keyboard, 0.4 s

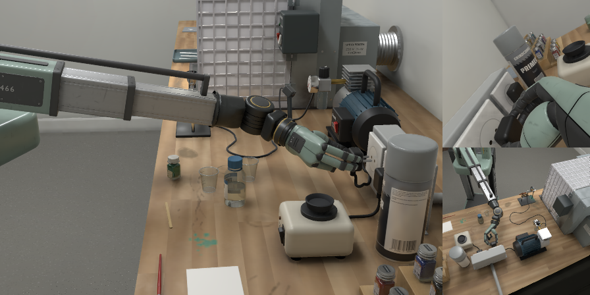R 274 471 1063, 92 38 4, 5 0 -100, 34, tips 16 20 124, 24 69 125, 7 69 126, -10 43 55. Camera 1442, 0 39 92, 100 1 0

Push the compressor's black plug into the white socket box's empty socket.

> d8 r1 x15
